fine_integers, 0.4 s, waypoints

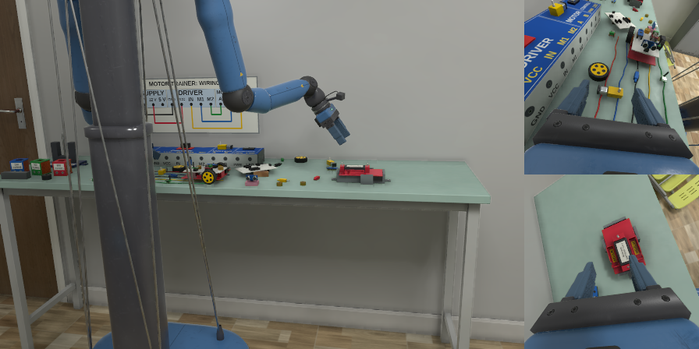R 430 -574 954, 7 -57 -82, -97 14 -18, 60. L 447 178 863, 7 -87 -50, -100 -9 0, 77. Base. Camera -1348 -683 1270, 94 22 -24, 22 -98 -3
42957,-57414,95385,17290,-21048,7201,6038,44726,17829,86348,16590,-15220,9633,7700,0,0,0

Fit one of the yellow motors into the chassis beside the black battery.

42945,-57408,95394,17289,-21048,7201,6038,44661,15800,81997,16591,-15289,9553,7700,-5,-3,1
